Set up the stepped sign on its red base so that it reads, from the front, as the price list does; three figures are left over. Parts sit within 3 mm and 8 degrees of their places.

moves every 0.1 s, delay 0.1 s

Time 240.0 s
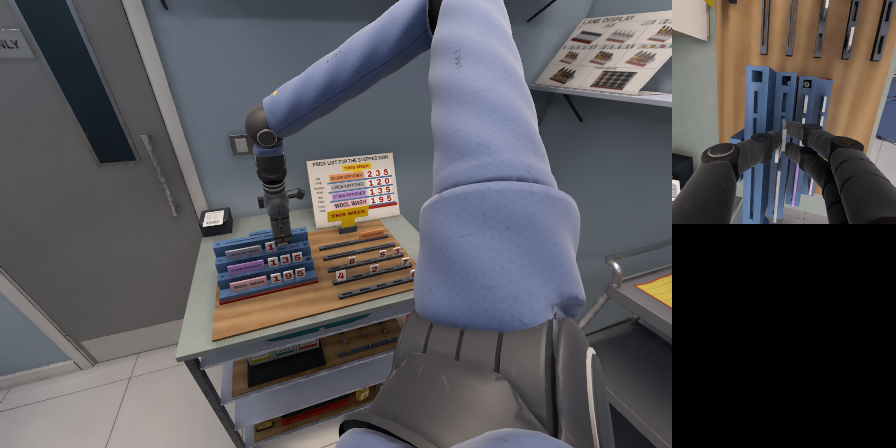C534 R455621419496599514532515407000t500488676i515511677m485510678e552479391 E449533

R501502500
hold
R500499499
hold
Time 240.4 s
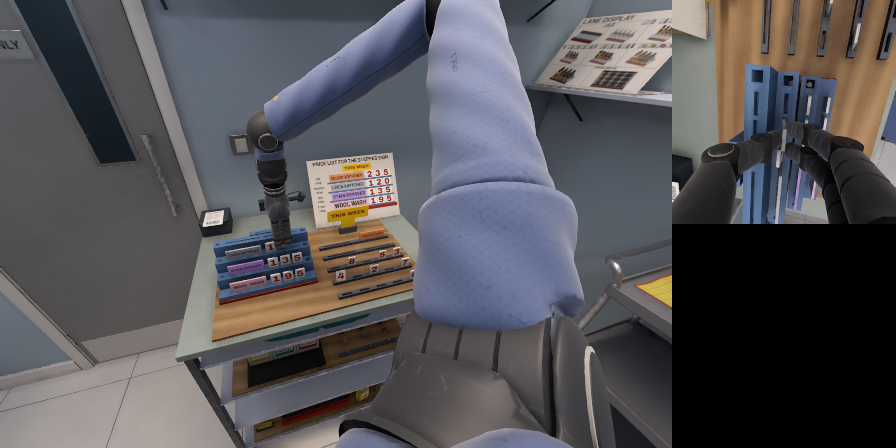C534 R455623420495599515532515407000t500488676i515511677m485510678e551481392 E449533

hold
hold
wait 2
R500500499499500500500
R500501499
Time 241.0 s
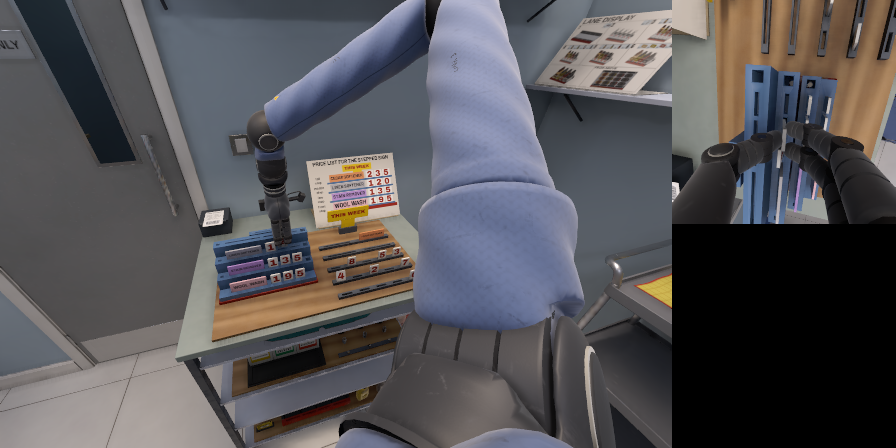C534 R455623420495599515532515407000t500488676i515511677m485510678e551481392 E449533

R500502499499500499500
R500502498
R500503498
R501503498
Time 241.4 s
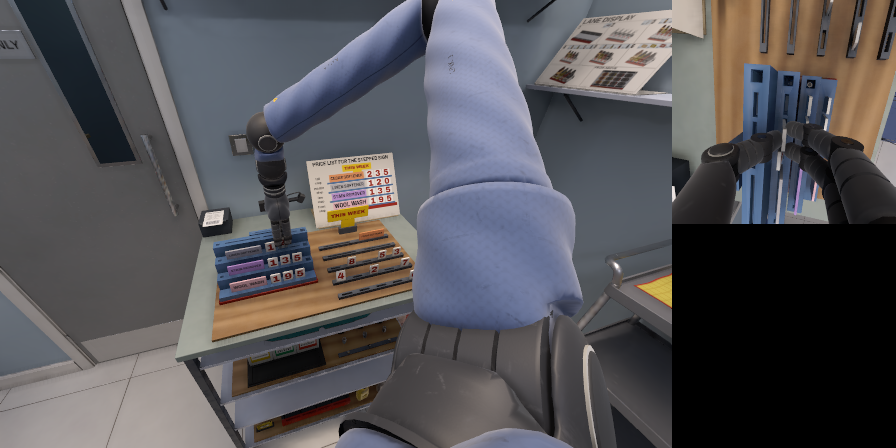C534 R455625420496599513532514406000t500488676i515511677m485510678e550481392 E449533

R501502498
R500501499
R500501499
R500500499501500501500
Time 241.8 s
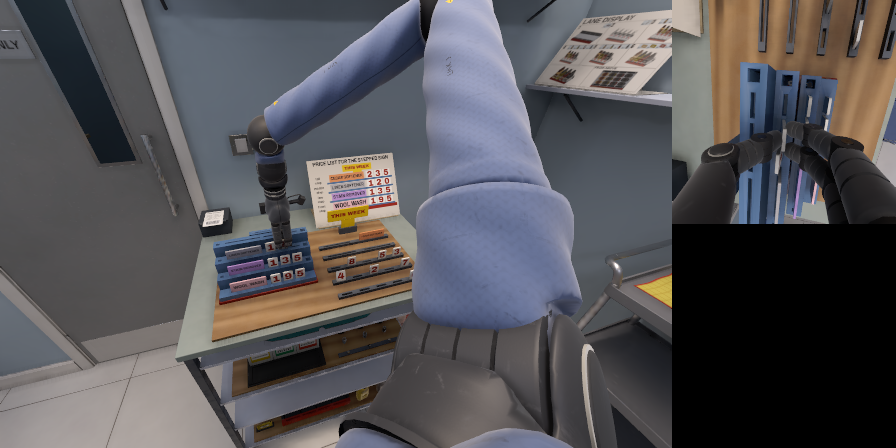C534 R455626420496599513532514406000t500488676i515511678m485510678e549482393 E449533

hold
hold
R500498498t500508497i500494498m500493497
R500499497t500503499i500498499m500498499
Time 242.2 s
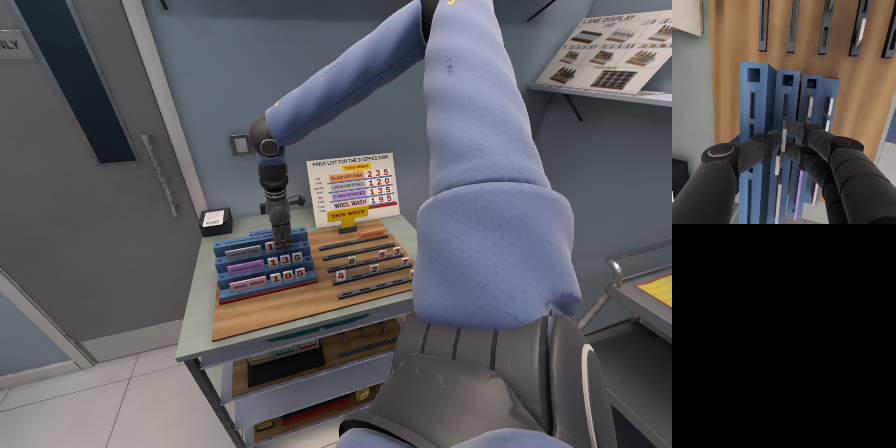C534 R455627420495599514532515406000t500488676i515511678m485510678e550482393 E449533

Rt500499500i500501500m500501500
Rt500498500i500502500m500502500
Rt500497500i500503500m500503500
Rt500497500i500503500m500503500
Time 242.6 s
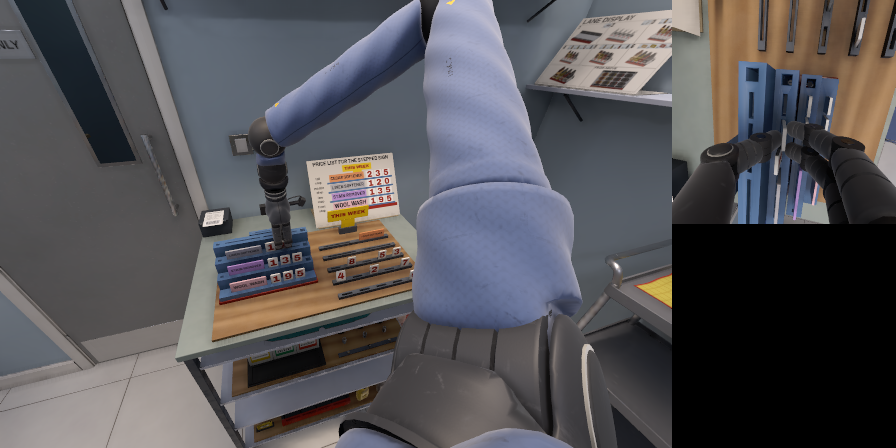C534 R455627420495599514532515406003t500486676i515512678m485512678e550483393 E449533

Rt500497500
Rt500497500
hold
R501497498501501500500
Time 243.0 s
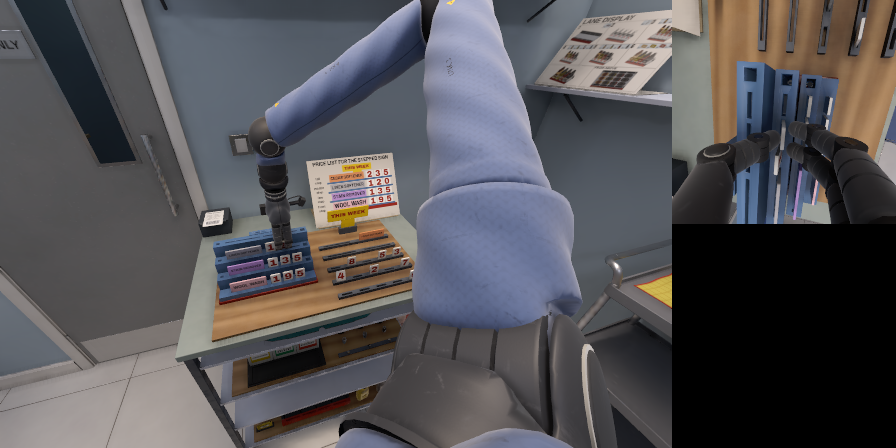C534 R455627420495599514532515406009t500484676i515515678m485515678e550483393 E449533

R501495498505502501500
R500492498509502503500
R500492499511501504500
R500493500510500503500
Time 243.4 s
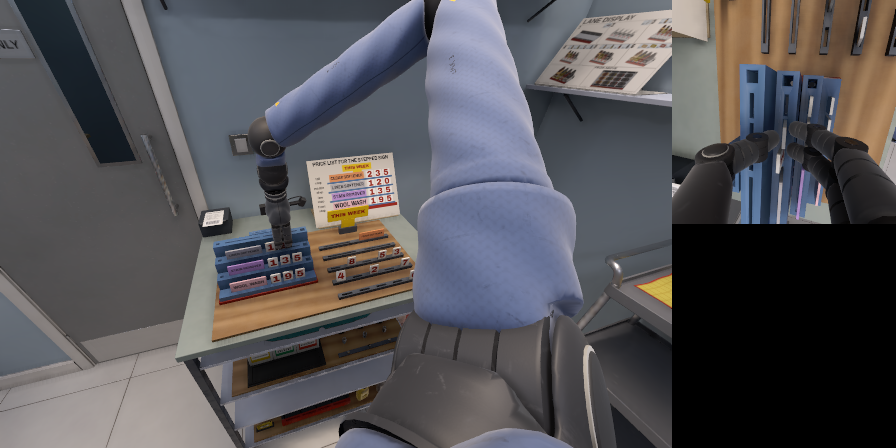C534 R455625420494598521530522407010t500482676i515515678m485515678e551481392 E449533

R499496502508500502500t500501500m500501500
R498498503505500502500t500501500i500501500m500502500
R499499502503500501500t500500501
R500497500t500499500
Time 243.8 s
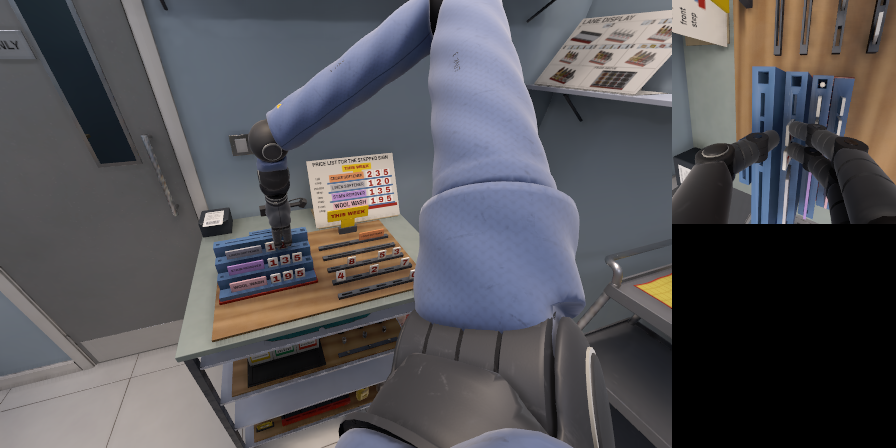C534 R454624422490594532529533410010t500483676i515515678m485515678e552480392 E449533

R502491497t500499500
R505485493500500500500t500499500i500501500m500501500
R517484490499500500500t500499500
R531487489497500499500i500501500
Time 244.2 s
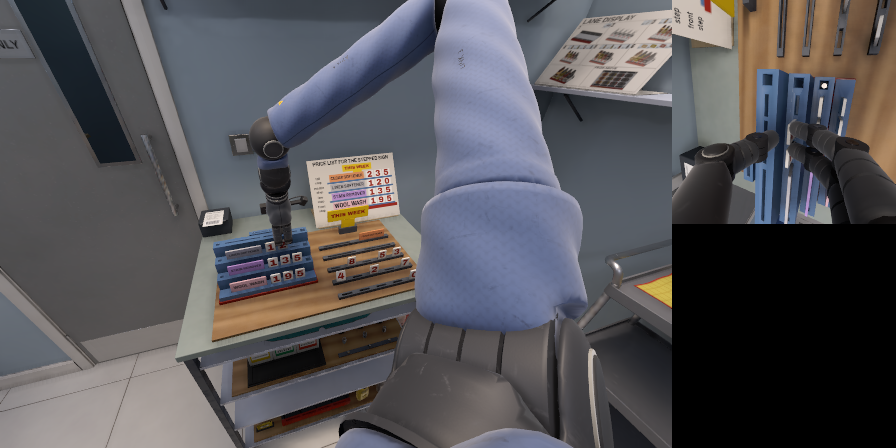C534 R455621421490594533529534411012t500482676i515516678m485517678e554479390 E449533

R546496491496500499500
R555505493495500498500
R555509494495500498500
R550508495496501498500
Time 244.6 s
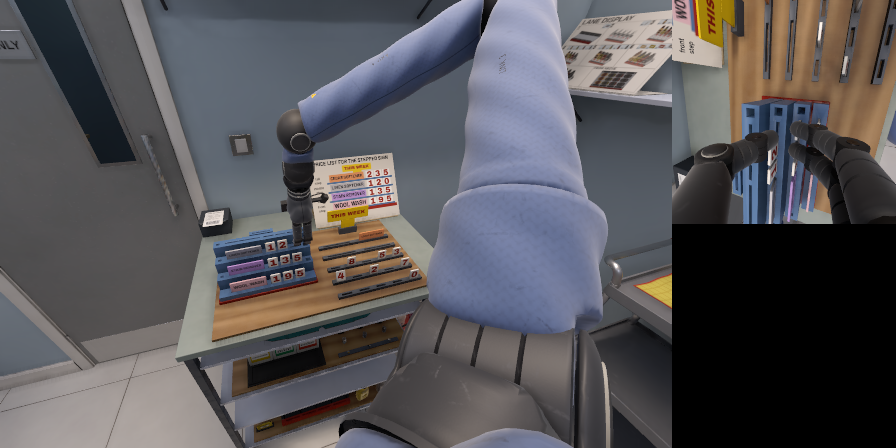C534 R473620418490596528529529409014t500481677i515517678m485517678e576484387 E449533

R547507494496501498500e535500482
R549507494496500497500e517472471
R551506494496500497500e509461466
R555507494496500498500e520477470
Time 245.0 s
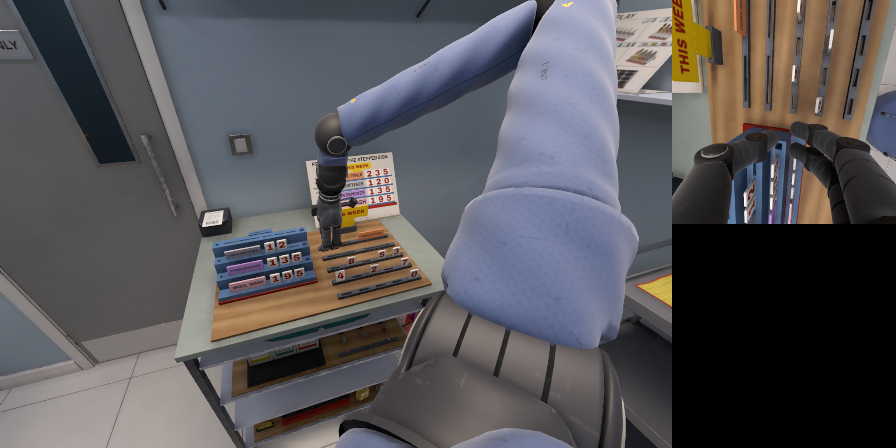C534 R494624415492597522529523407014t500481677i515517678m485517678e591483378 E449533

R559508495495500498500e532493474
R562509495495501498500e534500475
R562510494495501498500e529498475
R561509493495500498500e523495475
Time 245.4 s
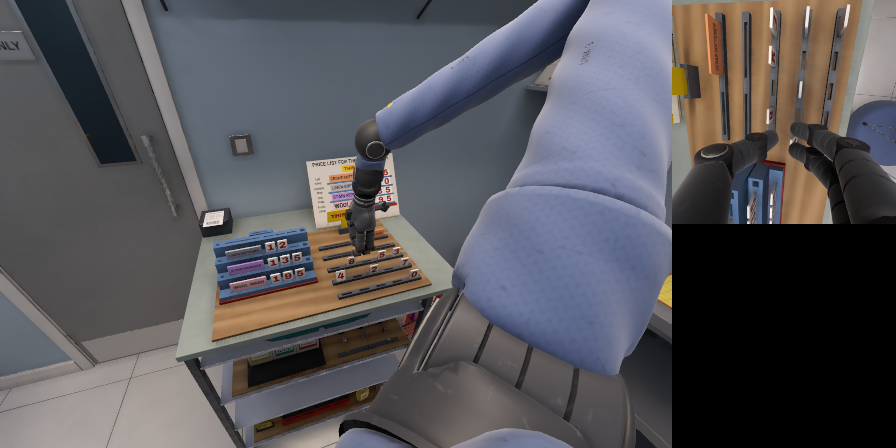C534 R519628414495599515530516406014t500481677i515517678m485517678e603477366 E449533

R561508493495500497500
R561508494495500497500
R561509495495500497500
R554514495496500498500
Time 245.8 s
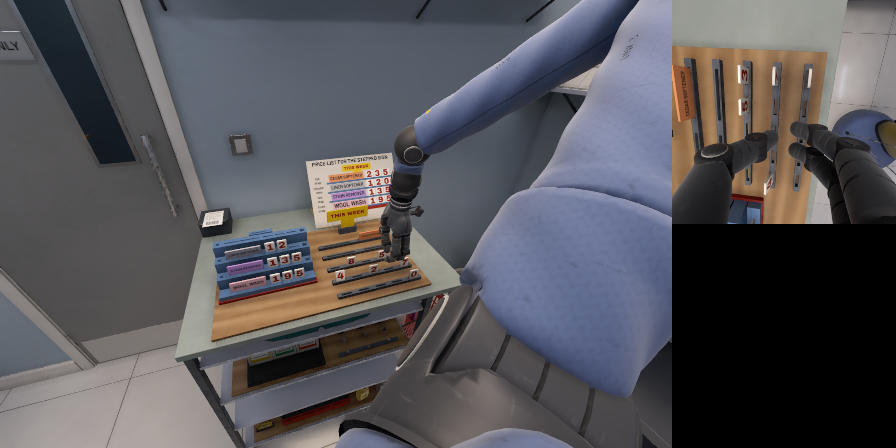C534 R546633412497600507530508405014t500481677i515517678m485517678e612473354 E449533

R544518495497500498500
R526519496e510516506
R510516498499501499500e510519509
R501510499
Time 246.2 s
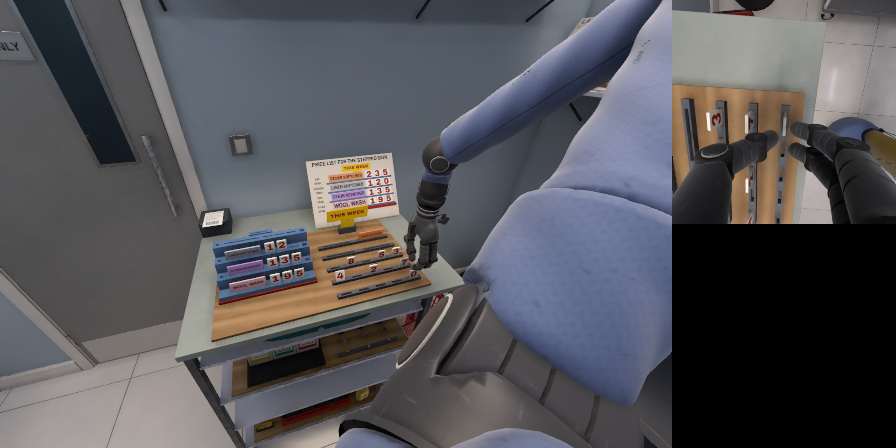C534 R564641410499600502530502405014t500481677i515517678m485517678e617475351 E449533

R499504499500500499500
hold
hold
hold
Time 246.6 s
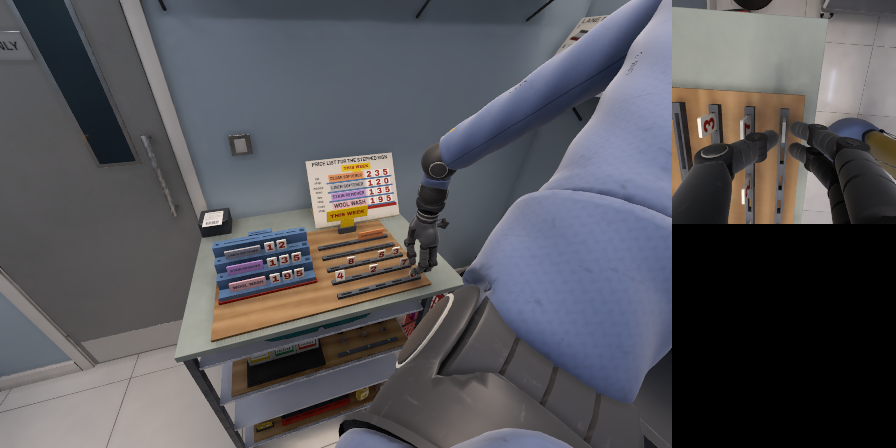C534 R565644410500600502530502405014t500481677i515517678m485517678e618478353 E449533

hold
R500504499
R500509499
R500511499500500499500
